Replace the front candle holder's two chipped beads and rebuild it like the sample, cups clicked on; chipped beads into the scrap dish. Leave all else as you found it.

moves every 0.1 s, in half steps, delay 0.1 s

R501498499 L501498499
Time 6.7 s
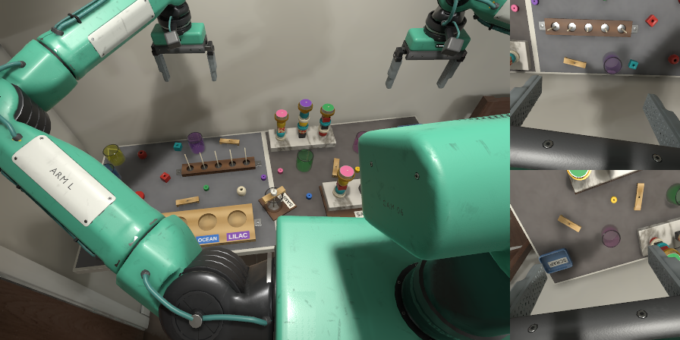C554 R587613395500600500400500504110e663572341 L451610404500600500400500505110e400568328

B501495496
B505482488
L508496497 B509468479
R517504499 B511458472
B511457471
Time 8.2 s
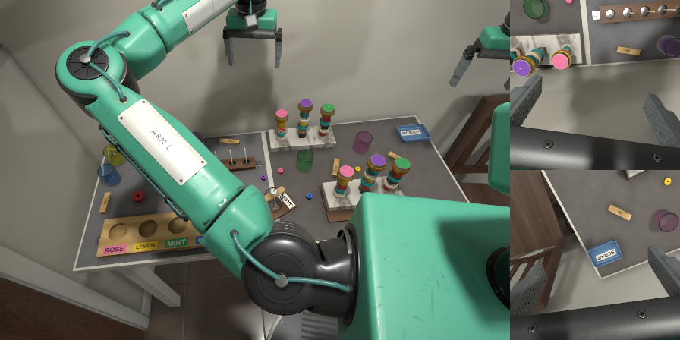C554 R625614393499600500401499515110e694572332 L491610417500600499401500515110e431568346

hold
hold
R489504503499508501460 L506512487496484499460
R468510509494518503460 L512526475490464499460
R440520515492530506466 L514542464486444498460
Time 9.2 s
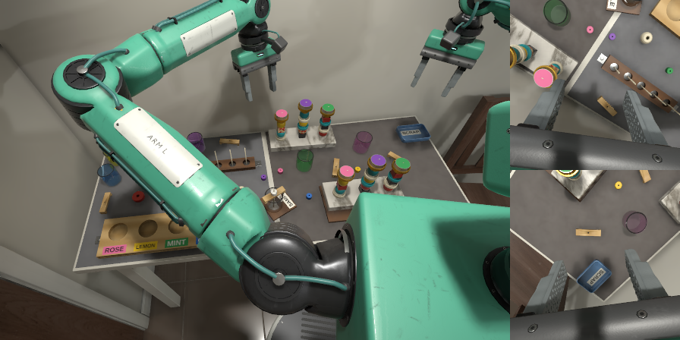C554 R598622401490599490418497557064e678574346 L496626405511598484416500446063e428573345

R406530528489548509500 L523536499490450491500e499518507
R405530530489548509500 L529546507488438486500e497522506
R407530531492548512500 L534552523491430483500e497522506
R405528533496548516500 L537552537494428483500e499526510
R405528533499548516500 L539552549495428482500e505524515
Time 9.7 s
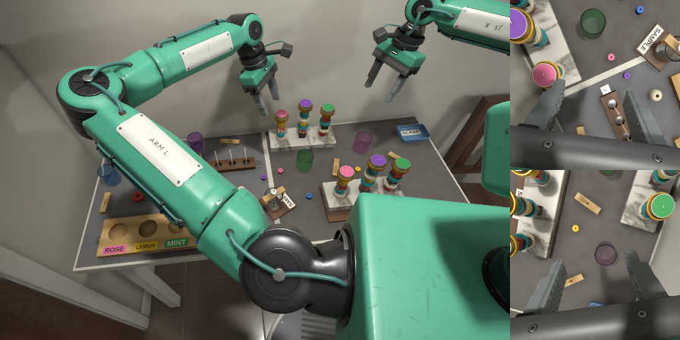C554 R571631410475596487453499588064e659579357 L503639409532594486460500408063e426578345

R408530532499548516500 L540552561499428480500e508518515
R407530534499548516500 L535546559501434482500
R405528535501548517500 L529538548501446484500
R408526535501546517500 L520526532501464490500
R414526532499546516500e438516511 L511514518501480496500
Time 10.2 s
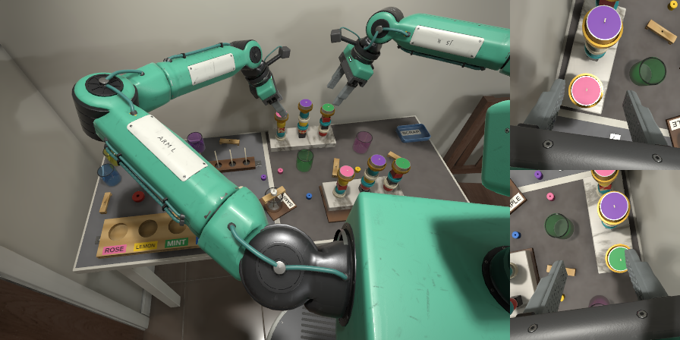C554 R544640420458591500497498600064e643585362 L511653424548587508518499402063e428583348

R429520527502538513500e444508508 L506504508501492499500
R444514522502530510500
R465510514502520507500 L503498497
R483508506502510504500
R496504502
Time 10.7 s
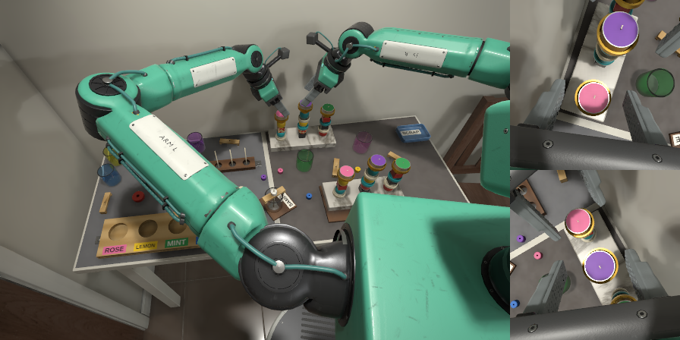C554 R527645426452587513526500597064e630587364 L512654426549586511524499403063e428584349

R500500497501502501500
hold
R503496497500500500500
hold
hold
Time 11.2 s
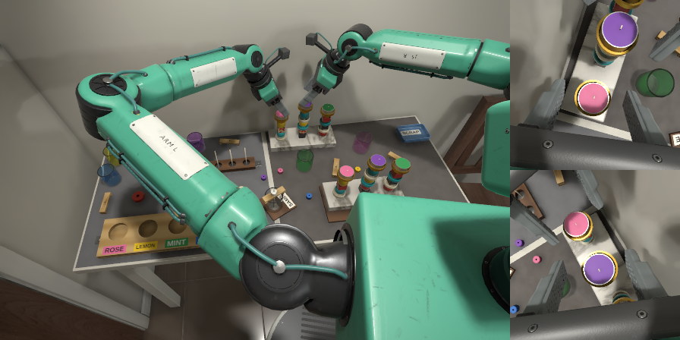C554 R527645426452586514527500596064e629587364 L512654426549586511524499403063e428584349

hold
hold
L504496496
R504496496 L505494494
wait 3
R501510496 L498510496
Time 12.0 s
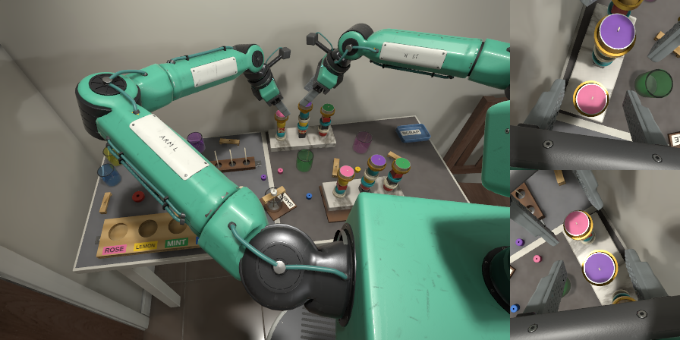C554 R527645426452586514527500596064e630587364 L513654425549586511524499403063e428583349

R503524497 L497524494501498501500
R503538497 L498540496
R503546497 L501548499
R503540497 L503540497e511514515
R501524499 L503524497e508506510
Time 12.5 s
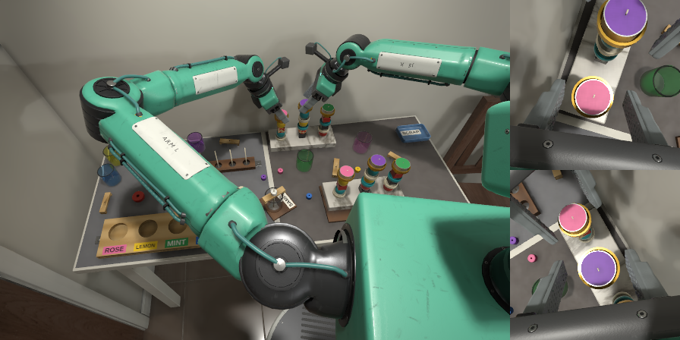C554 R527653426452586514527500596064e630592365 L512662425548587512525500403063e428587350

R503508497 L501510496e506506508
Le503502503
hold
R501498499500500500470 L501498499500500500470
hold
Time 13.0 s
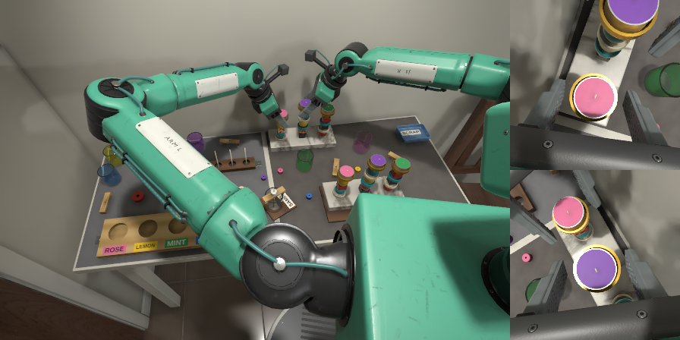C554 R527657426452586514527500596064e630594365 L512666425548587512525500403063e429587351

L503498497
hold
hold
hold
hold
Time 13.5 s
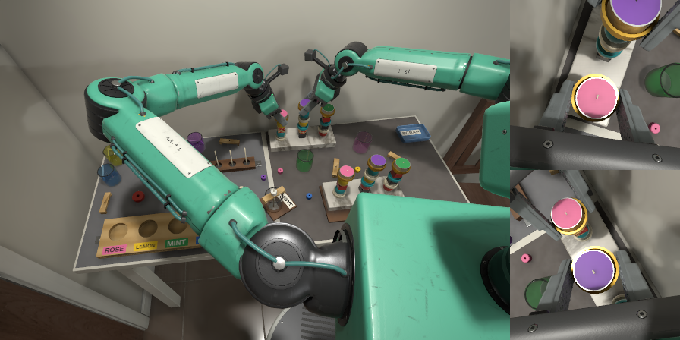C554 R527657426452586514527500596046e629594365 L512666425548587512525500403045e429587351

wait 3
R501504496
R501510496
R501516496 L503496497
R501520496 L503492497
L503488497
L503484497
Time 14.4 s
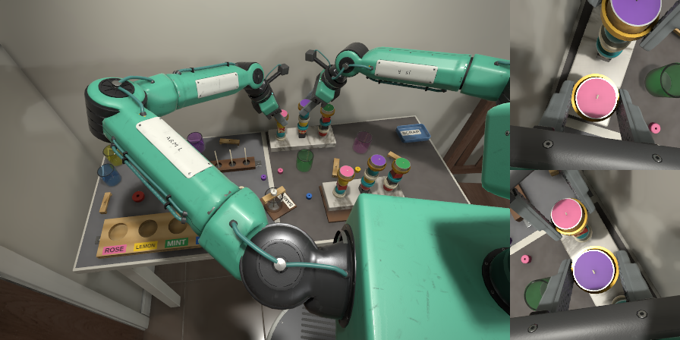C554 R527657426451586514527499596046e630594365 L512666425548587513525500403045e429587351

L503476497
L503470497
L503464497
L503462497
R501516496 L501472499
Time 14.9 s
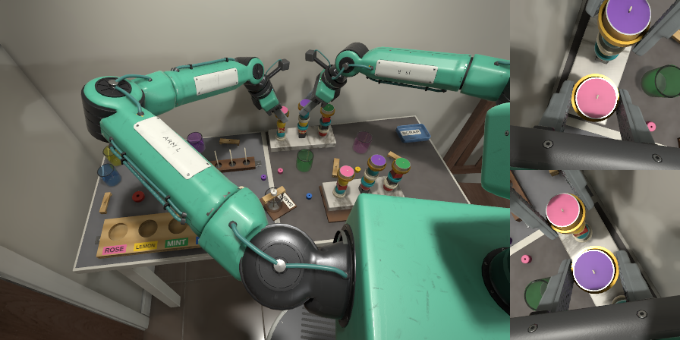C554 R527657426451586514527499596046e630594365 L512661425548587512525500403045e429586350

R501510496 L503478500
R501504496 L501480499
R503498494 L501484499
hold
R503496494500500500515
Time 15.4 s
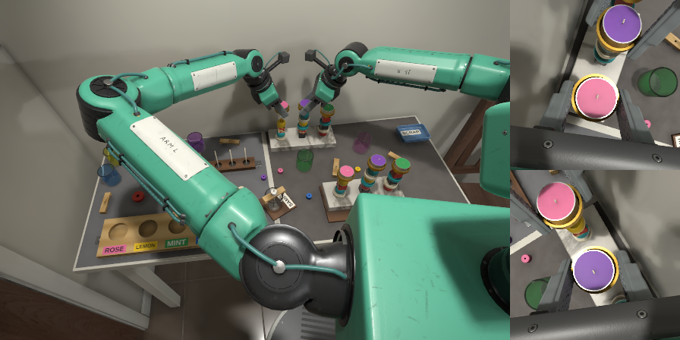C554 R527657426451586514527500596046e630594365 L512657425548587512525500403045e428585349

hold
L501496496
hold
hold
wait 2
R503482497 L493506496
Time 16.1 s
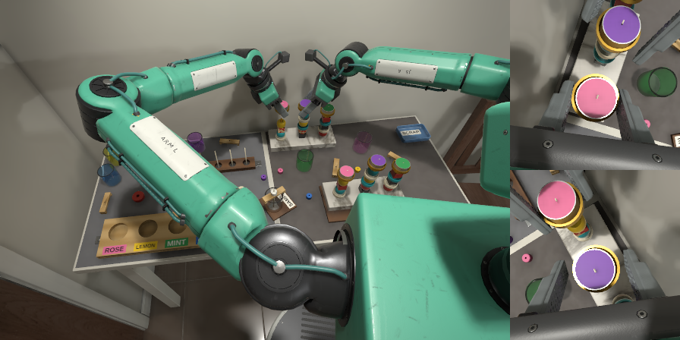C554 R527657426451586514527500596061e630594365 L512656425548587512525500403045e428585349

R503462497 L480516492
R507438490 L460532490
R515424478 L444546487e479522481
R531428458 L440558486e479526481
R545442439 L444562487e479540481
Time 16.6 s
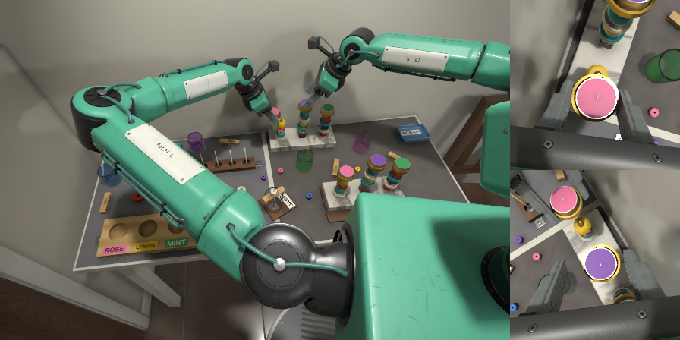C554 R529645424451586514527500596061e633587364 L503664424549587512525500403045e424588345

R558460425 L456568489e487550491
R561474418 L469568493e496538499
R563476414e575460468 L481560494
R564478412 L491546495
R564478412 L498530496
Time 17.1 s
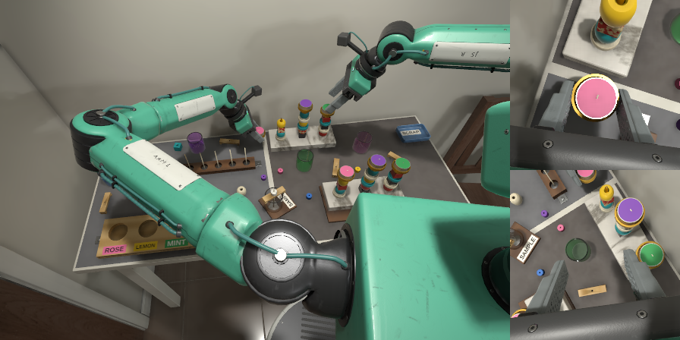C554 R544634404451586514527500596061e654573357 L492682422549587512525500403045e420598342

R563480414499500499500 L500518497
R564478412
R563478414 L501498499
R560478417
R557484420e561484448
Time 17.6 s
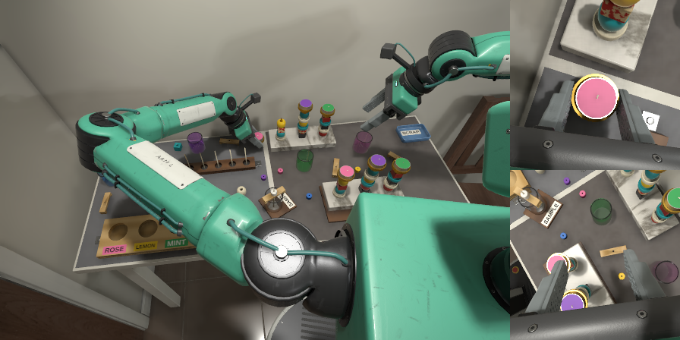C554 R561628381452586514527499596061e675565344 L492688421549587512525500403045e421600343

R547500437
R533516455 L501498499
R517522475
R507522490
hold
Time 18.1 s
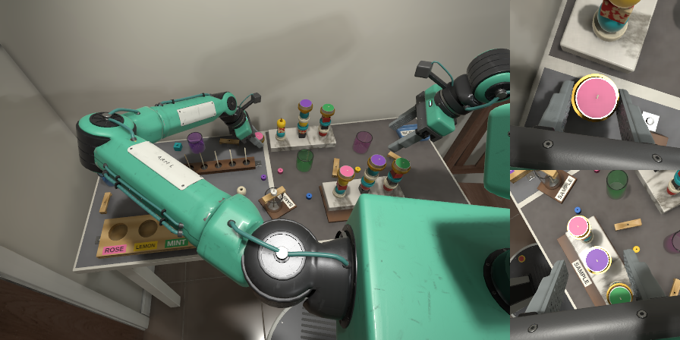C554 R572629367452586514527500596061e687564334 L492688421548587512525500403045e421600343

hold
hold
L500508497
R503500497 L500522497
L501524499
